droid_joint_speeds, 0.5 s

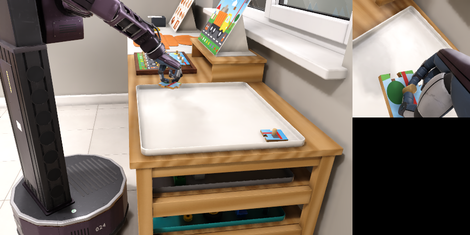R joints 68 124 -102 139 32 -44 78, 238 -434 804, -1 0 -100, 84 -54 -1, 3, tips 15 28 90, 15 48 92, 6 38 54, -8 34 50, -18 34 44. Torso joints 556. Base. Camera -456 -1192 1161, 62 65 -43, 73 -68 2

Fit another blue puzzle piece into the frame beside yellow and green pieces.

[-0.53, -0.45, 0.64, -0.22, 0.65, 0.48, -1.14, 0.99, 0.000, 0.000, 0.000, 0.000, 0.000, 0.000, 0.000, 0.000, 0.000, -0.002, 0.002, -0.002, 0.000, 0.002, -0.002, -0.003, 0.000, 0.000, 0.000]
